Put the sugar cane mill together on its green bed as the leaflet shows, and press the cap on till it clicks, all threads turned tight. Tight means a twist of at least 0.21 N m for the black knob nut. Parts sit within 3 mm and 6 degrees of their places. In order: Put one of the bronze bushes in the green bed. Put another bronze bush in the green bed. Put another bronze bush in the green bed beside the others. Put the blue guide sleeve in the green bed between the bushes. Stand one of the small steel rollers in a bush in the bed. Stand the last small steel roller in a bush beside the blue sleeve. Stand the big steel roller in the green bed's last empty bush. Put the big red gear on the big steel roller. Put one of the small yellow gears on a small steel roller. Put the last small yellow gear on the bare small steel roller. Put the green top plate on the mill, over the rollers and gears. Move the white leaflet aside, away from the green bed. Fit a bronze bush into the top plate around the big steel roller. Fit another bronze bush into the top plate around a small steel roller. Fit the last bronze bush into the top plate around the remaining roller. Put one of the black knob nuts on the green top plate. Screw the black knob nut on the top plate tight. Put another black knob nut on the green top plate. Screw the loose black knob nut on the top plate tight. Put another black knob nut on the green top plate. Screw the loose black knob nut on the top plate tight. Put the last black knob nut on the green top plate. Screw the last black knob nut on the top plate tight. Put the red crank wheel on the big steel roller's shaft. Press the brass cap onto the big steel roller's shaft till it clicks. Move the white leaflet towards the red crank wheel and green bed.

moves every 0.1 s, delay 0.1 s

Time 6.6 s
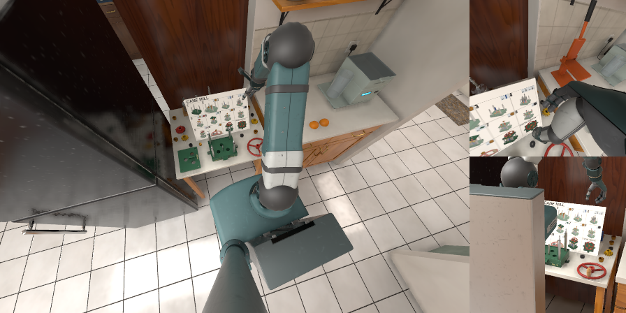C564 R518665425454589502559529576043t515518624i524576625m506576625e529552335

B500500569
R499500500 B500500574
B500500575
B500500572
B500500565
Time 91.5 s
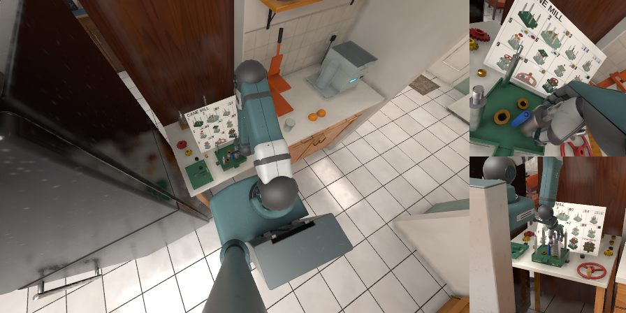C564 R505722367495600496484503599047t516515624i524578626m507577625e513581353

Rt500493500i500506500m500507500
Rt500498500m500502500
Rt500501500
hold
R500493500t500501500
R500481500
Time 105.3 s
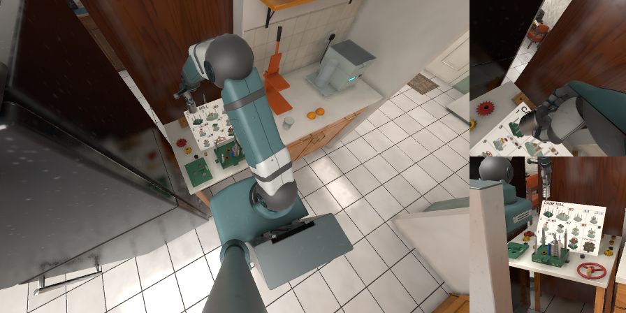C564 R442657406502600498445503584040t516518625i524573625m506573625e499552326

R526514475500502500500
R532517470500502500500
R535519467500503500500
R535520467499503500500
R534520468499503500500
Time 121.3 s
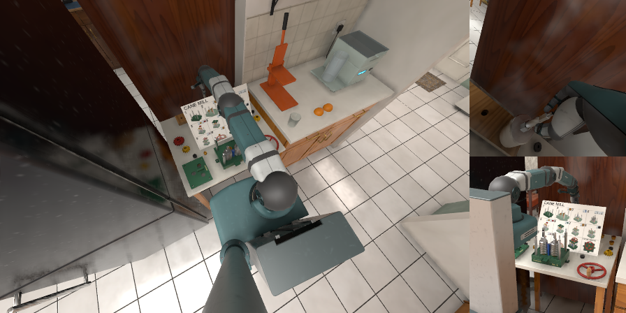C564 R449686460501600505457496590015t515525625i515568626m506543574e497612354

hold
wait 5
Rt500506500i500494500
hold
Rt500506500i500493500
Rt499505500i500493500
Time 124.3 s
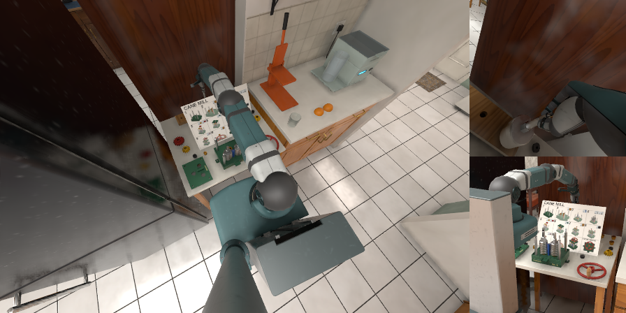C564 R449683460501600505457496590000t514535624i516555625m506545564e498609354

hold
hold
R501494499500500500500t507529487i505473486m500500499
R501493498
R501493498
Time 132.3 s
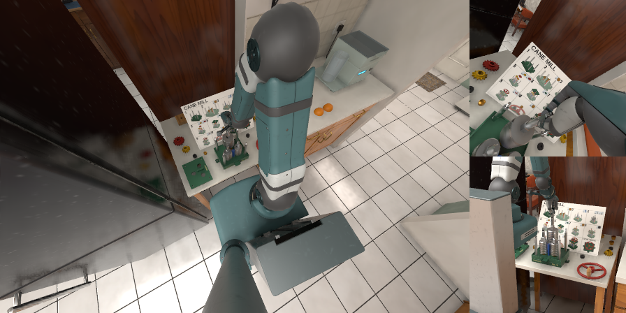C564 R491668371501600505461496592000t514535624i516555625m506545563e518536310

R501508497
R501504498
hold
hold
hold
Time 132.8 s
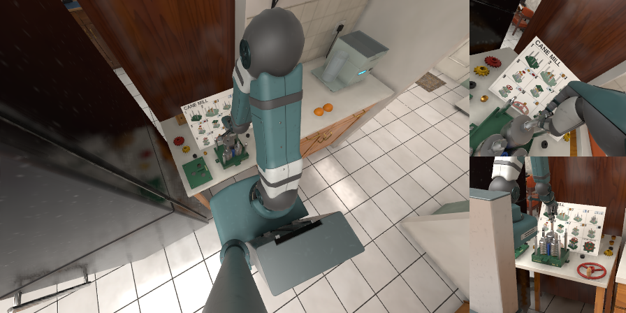C564 R492674370501600505461496592000t514535624i516555625m506545563e516539316

hold
hold
hold
hold
R500496499
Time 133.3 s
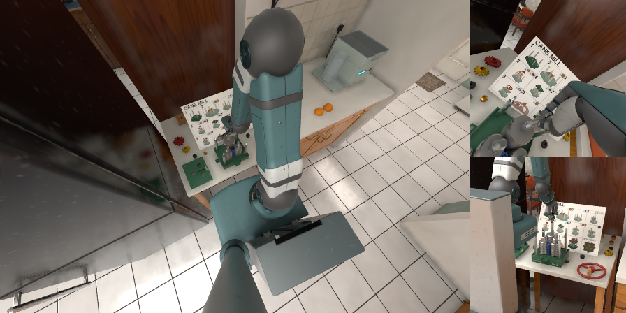C564 R492674370501600505461496592000t514535624i516555625m506545563e516539316

R501497498t507529487i506473486
R501499498
R501500498
R501501499
R500501499
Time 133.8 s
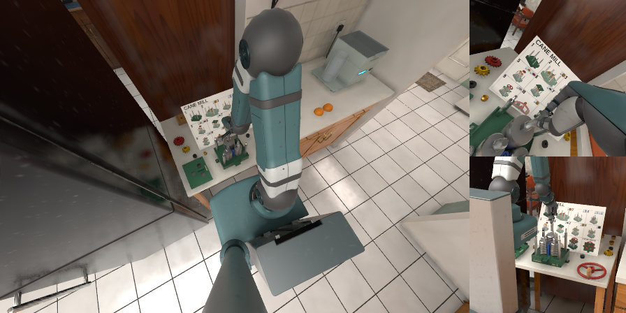C564 R492675369501600505461496592000t516535624i516555625m506545563e515540317

R500500499
R500501499
R501503499
R500496500
hold
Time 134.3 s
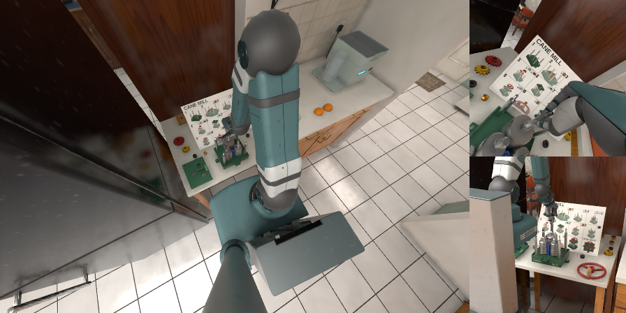C564 R492676370501600505462496592000t516535624i516555625m506545563e515540318

hold
hold
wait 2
R500496499
hold
hold
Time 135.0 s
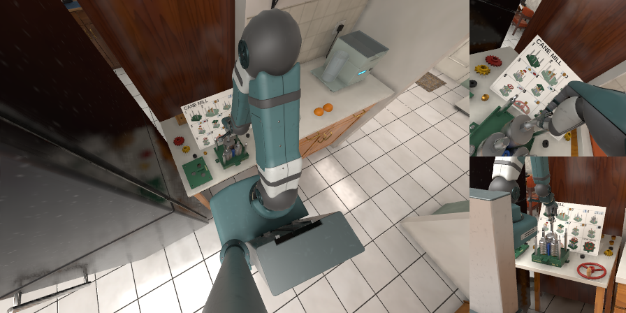C564 R492676369501600505461496592000t516535624i516555625m506545563e515540317

R500495500
Rt503529487
R500494499
hold
hold
R500495499
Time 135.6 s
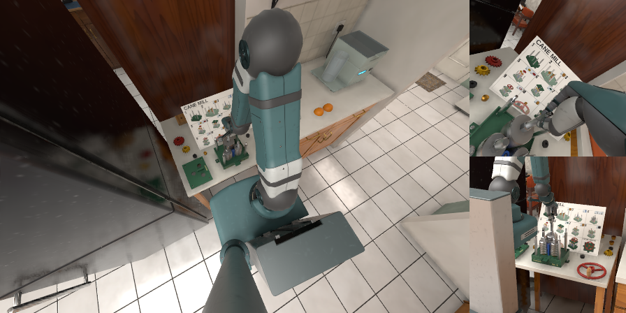C564 R492675369501600505461496592000t516535624i516555625m506545563e516539316

hold
R501494500
R501494500
hold
R500495499
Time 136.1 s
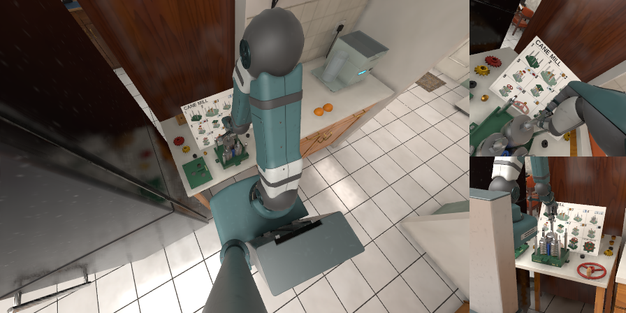C564 R492674369501600505461496592000t516535624i516555625m506545563e516539316

hold
hold
hold
hold
hold
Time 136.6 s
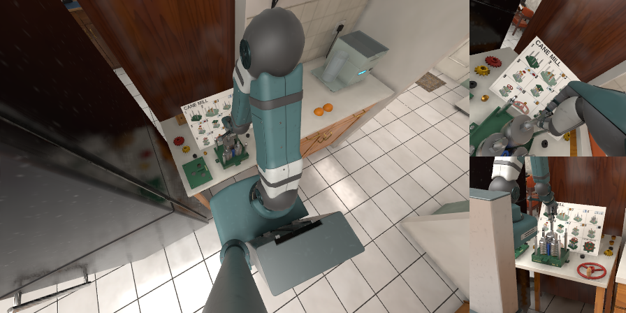C564 R492674369501600505461496592000t516535624i516555625m506545563e516539316

R500496500
R501498501
R501499501
R501501501
R501502500
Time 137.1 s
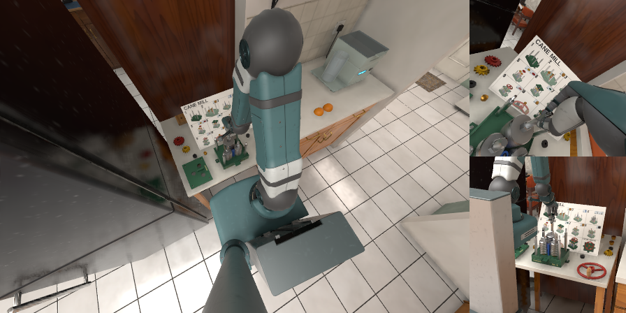C564 R492675370501600505462496592000t516535624i516555625m506545563e516539316

R501502500
R500496499
hold
hold
R500496500
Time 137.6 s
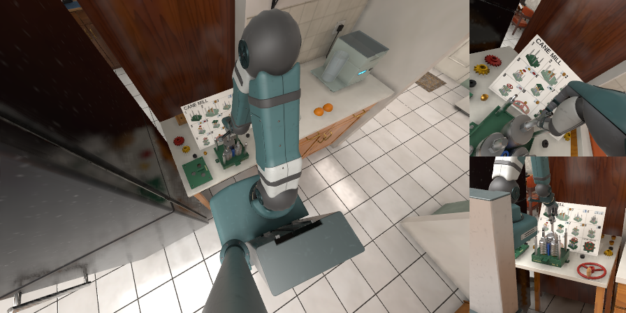C564 R492676370501600505462496592000t516535624i516555625m506545563e516540317

hold
hold
R500495500
hold
R501495500
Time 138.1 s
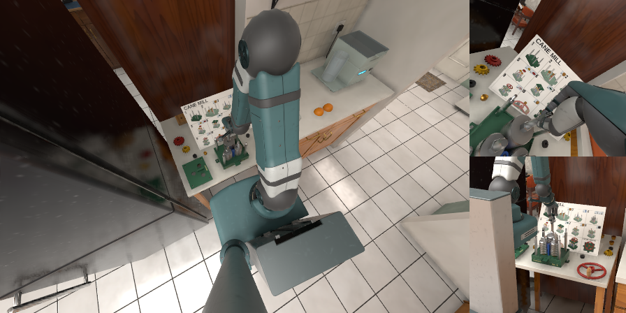C564 R492676370501600505462496592000t516535624i516555625m506545563e516540317

R501495499
R500494499
hold
hold
R501495500
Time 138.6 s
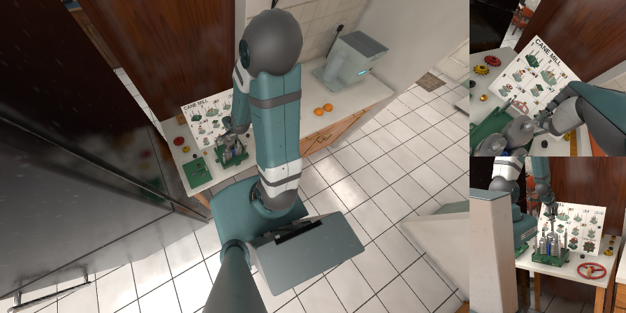C564 R492675370501600505462496592000t516535624i516555625m506545563e516540317

R501494500
hold
R500494499
R500494499
hold
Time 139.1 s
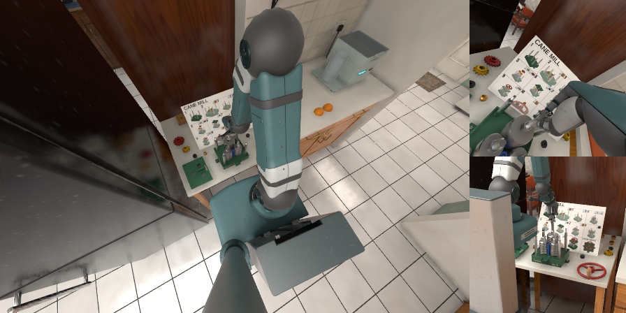C564 R492674370501600505462496592000t515535624i516555625m506545563e516539316

hold
hold
hold
hold
hold
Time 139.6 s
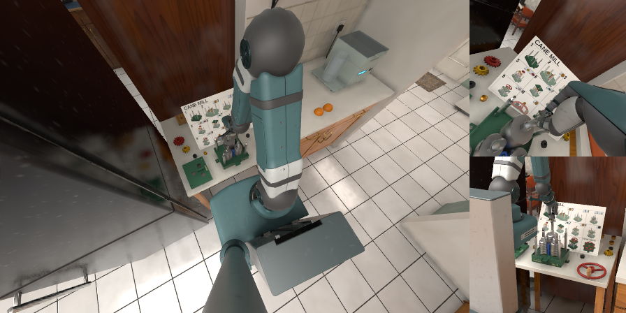C564 R492674370501600505462496592000t516535624i516555625m506545563e516539316

hold
hold
R501498499
R502500499
R502501499
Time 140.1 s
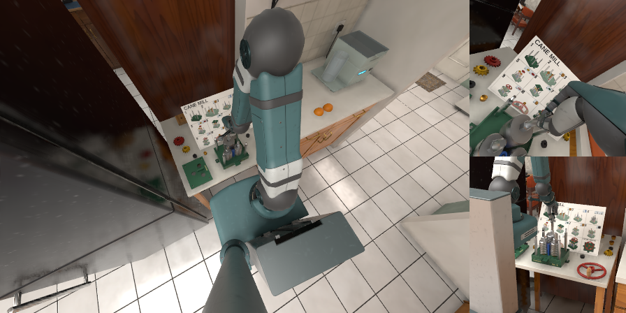C564 R493675370501600505462496592000t516535624i516555625m506545563e516539316

R501501499
R500501499
R500501499
R500500499
R501500499
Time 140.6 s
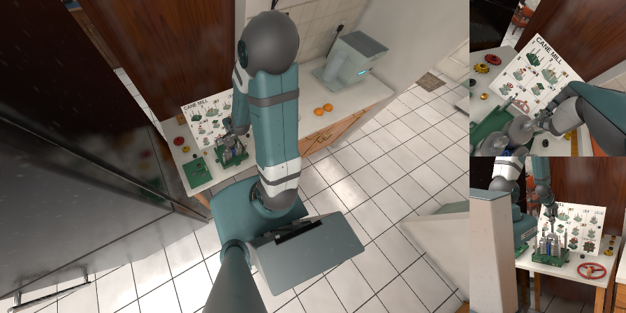C564 R493677370502600505462496592000t516535624i516555625m506545563e515541319

R501500499
R501500499
R500500500
R500500500
R500499499
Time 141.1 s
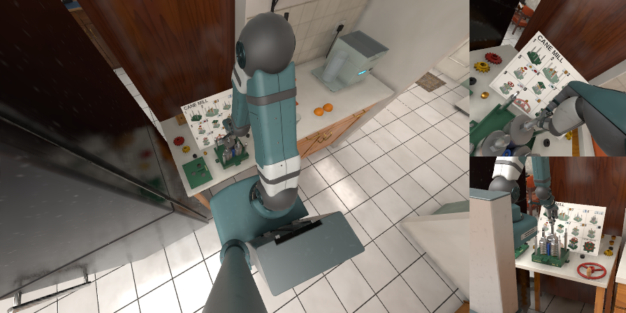C564 R493679370502600505462496592000t516535624i516555625m506545563e514542321

hold
hold
R501496499
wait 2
R500500500t502515494i503486494
Rt499500500i500499500
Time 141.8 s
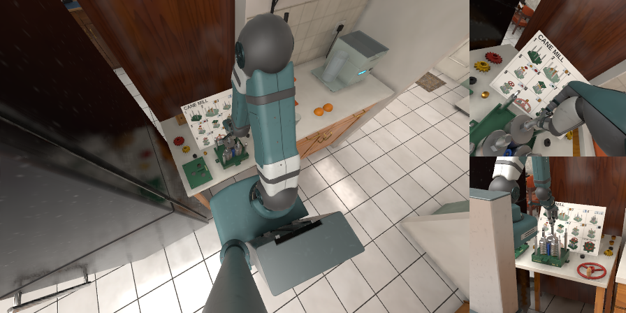C564 R493680370502600505462496592000t516535624i516555625m506545563e514543321

Rt500498500i500502500
R500499499500500500500t500496500i499504500
Rt501491499i499511499m500500502
Rt500484499i499518499m500497504
Rt500489500i499514500m500499507
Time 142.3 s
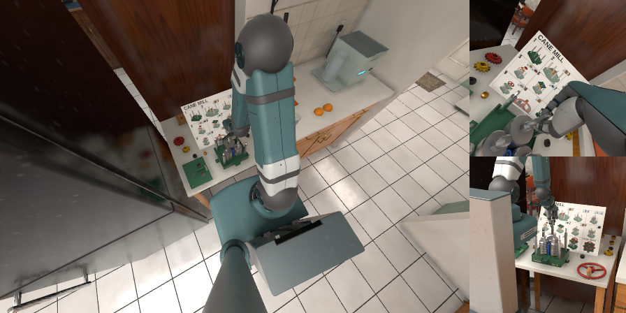C564 R493680370501600505462496592010t516528624i516562625m506544564e514543322

Rt500495500i500507500m500500504
Rm500500506
Rt500501500m500500505
Rm500500505
hold
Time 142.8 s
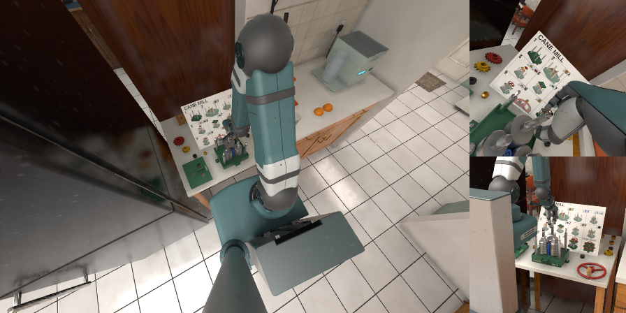C564 R493680370501600505462496592022t515520624i516573625m506543572e514543322

R501493500
R501481500
R492476502500499501500
R477479507501497503500
R463492512501496504500
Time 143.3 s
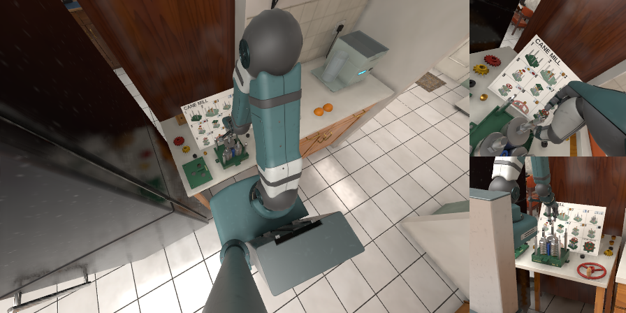C564 R490673371501600505461495592023t515520624i516573625m506543574e515539315

R455509515500496504500
R452520516500496505500
R452523515501496505500
R452523514501497506500
R454521514500498506500
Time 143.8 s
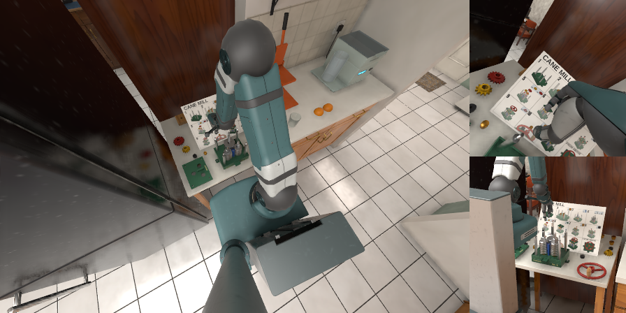C564 R470678378494600506455492589023t515520624i516573625m506543574e505546322

R459518513500499506500
R466515511501499505500
R477510507501500504500
R489504503
hold
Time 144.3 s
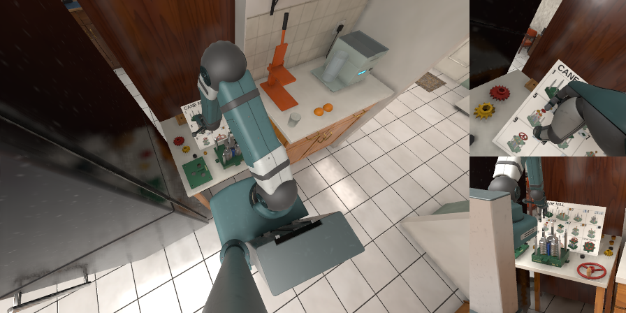C564 R451687384485599506455488588023t515520624i516573625m506543574e494557329

hold
hold
B496500500
B483500500
B467500500
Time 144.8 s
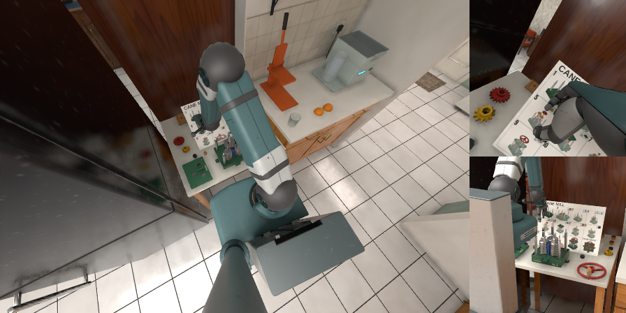C564 R451687384484599506455487588023t515520624i516573625m506543574e494557329

B455500500
B452500500
B458500500
B472500500
hold
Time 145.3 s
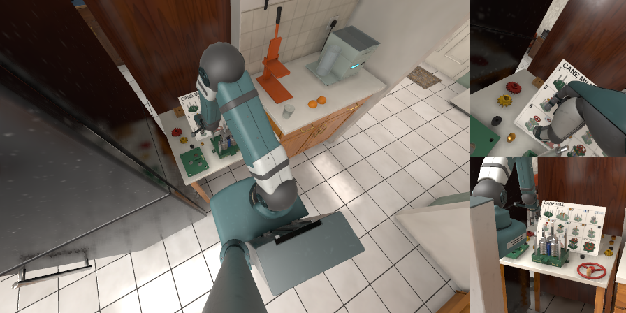C564 R450686385484599506455487588023t515520624i516573625m506543574e494557329

hold
hold
hold
hold
hold
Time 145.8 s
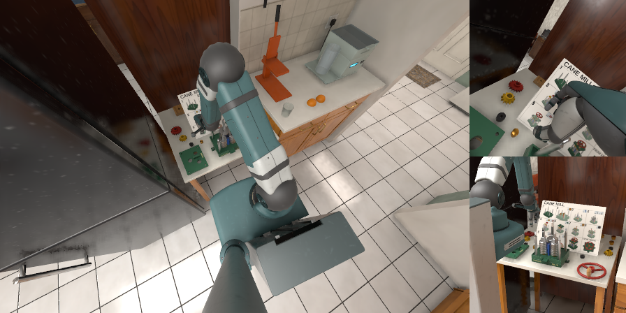C564 R450687384484599506455487588023t515520624i516573625m506543574e494557330

hold
hold
hold
R490505502500499501500
R477512506501499503500
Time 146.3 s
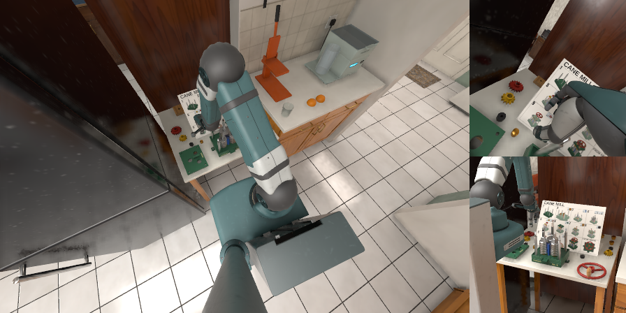C564 R450687384484599506455487588023t515520624i516573625m506543574e494557329

R464520510501499505500
R456523512501499506500
R453525513500498505500
R452526515499499505500
R453526519498500505500
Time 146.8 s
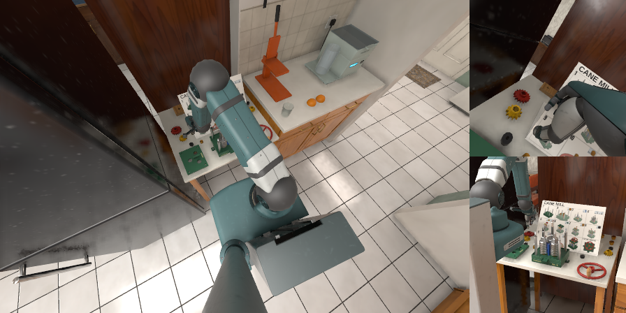C564 R432696389477597506454483587023t515520624i516573625m506543574e484571334

R454525523496501504500
R457524528494503502500
R460524531493504500500
R463522532492504499500
R468520530493504499500
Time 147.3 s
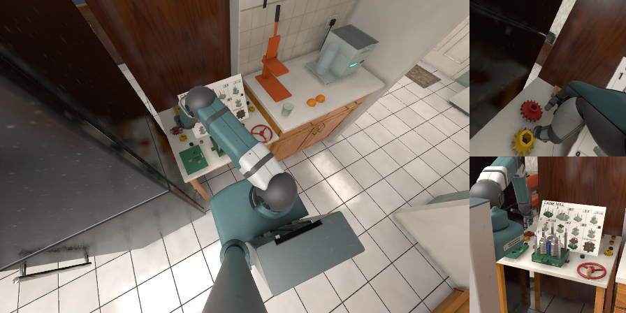C564 R407710403474596497457491590023t515520624i516573625m506543574e474599338

R475518525495503499500
R483515519496502499500
R491511511
R497507505
R500504501500501501500
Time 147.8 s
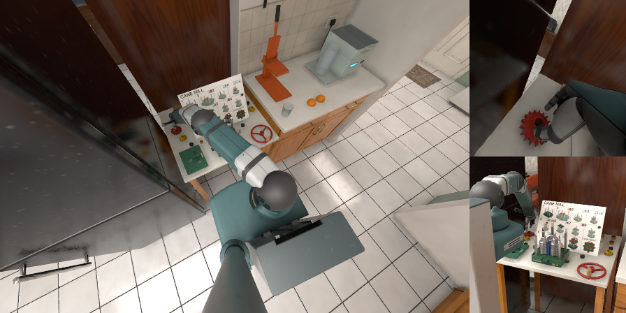C564 R397718412476596490461499592023t515520624i516573625m506543574e474617339

hold
hold
hold
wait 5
R500500501
hold
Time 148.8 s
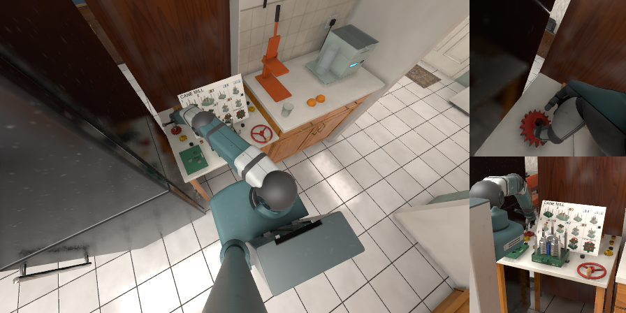C564 R397719412475596490461499592023t515520624i516573625m506543574e474619339

hold
hold
R500506500
R500512500500499500500
R500515500
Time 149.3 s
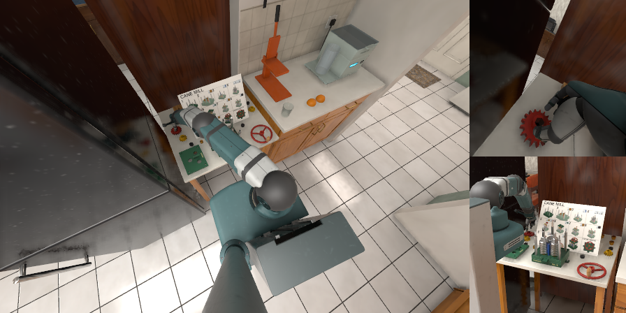C564 R397721413475596490461499592023t515520624i516573625m506543574e474620339

R500512500
R500509500500499500500
R500505501
R500503500500500500500
hold
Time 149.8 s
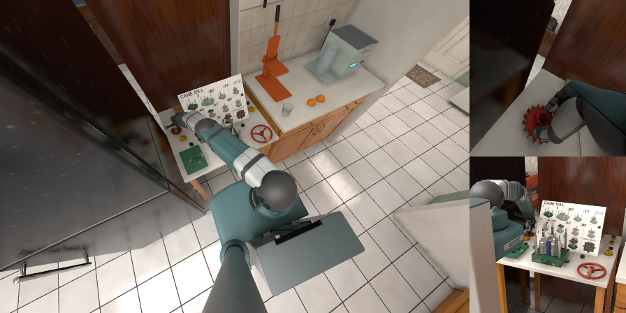C564 R397726413476597490460499592023t515520624i516573625m506543574e474627338

R500500500
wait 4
Rt500504500i500496500
hold
hold
Rt499499500i499496500
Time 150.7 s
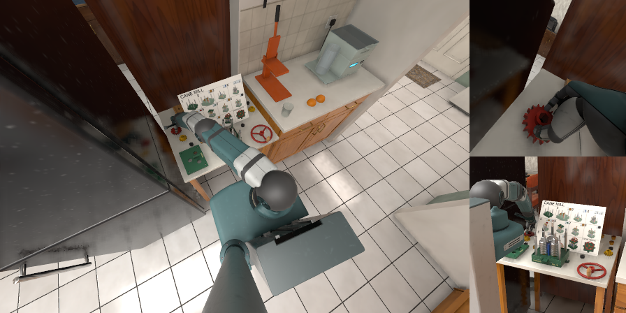C564 R397726413475596490461499592019t516522624i516570625m506543574e474628338

hold
Ri500496500
Rt500507499i501495499m500500499
Rt501514497i502488496m500500497
Rt502520495i503482494
Rm500500497
Ri502482495m500500497
Rm500500497
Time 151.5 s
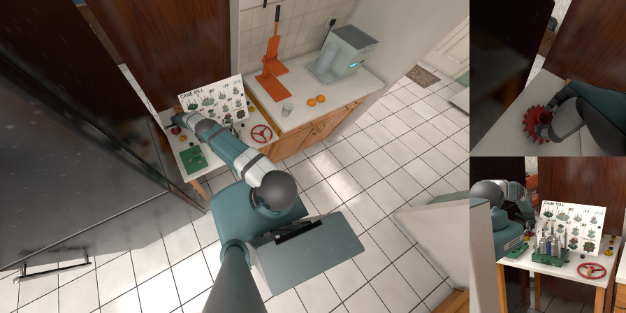C564 R397726413475596490461499592015t515524624i516567625m506543571e474628338

Rt501511498i501489497m500500497
Rt500507499i500494498m500500497
Rm500500497
Rm500500497
Rm500500497
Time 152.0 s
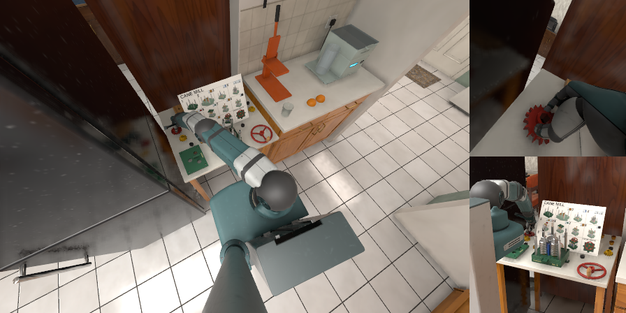C564 R397726413475596490461499592015t515524624i515566625m506543566e474628338

hold
hold
Ri501493499m500501499
R501500500500501501500
R501501500499503503500
R502502501498505504500
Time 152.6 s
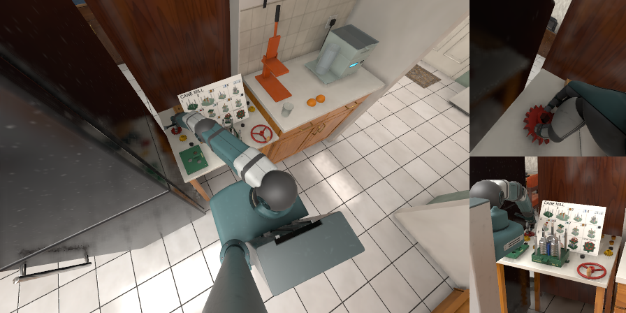C564 R397726413475596491461499592016t515524624i515567625m506544563e474628338

R502502500498507506500i502492498m500501500
R502502500498507506500i501493498
R501502500498506505500t501509498i501491497
R501496500499504503500t501511498i501489497
R501484500500502502500t502513497i502487497
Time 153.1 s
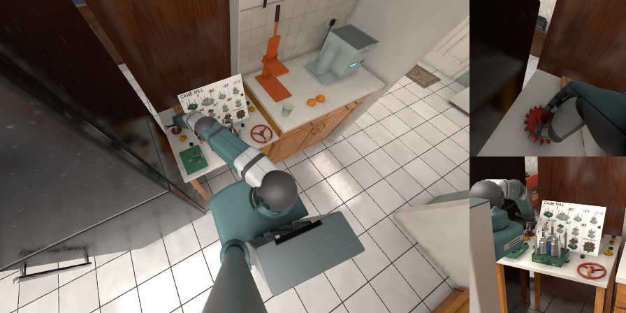C564 R397726413466593491471499596016t515525624i515566625m506545563e474626339

R502468498t502511498i502489498
R507454493500500500500t502512497i502489497
R514451486499499498500t501510497i501492497
R519454480498499497500t500510497i501491497
R518466480498499497500t498495504i498506504m500498511
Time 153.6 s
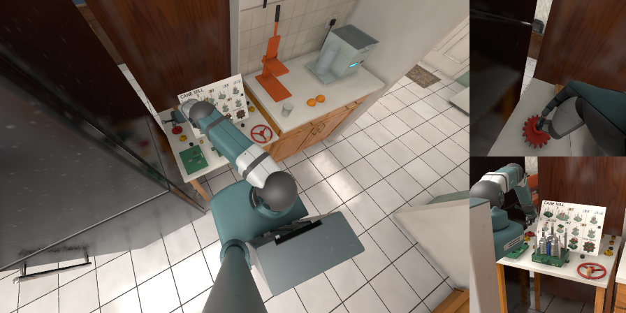C564 R401707409465593491472499596000t517539621i518553621m506545563e475597338

R511482488t498494504i498508504
Rt499496503i499505503
Rt500504501i500498501
R500500500500500500500
Rt500506500i500495500
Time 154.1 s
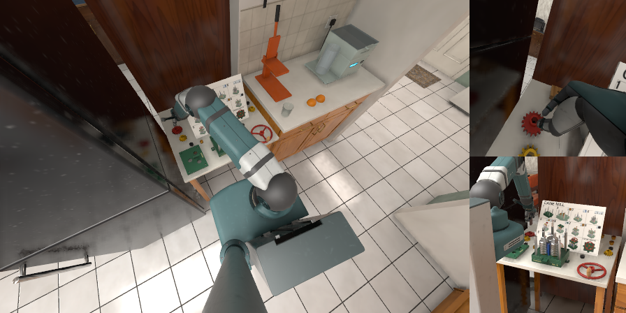C564 R405700405466594489471501596000t515536625i516557626m506543574e476590337

Rt500502500i500497500
R497505504t500485500i499514500
R494512508500500501500t500481500
R490520512500501501500i499517500
R488526515501501502500
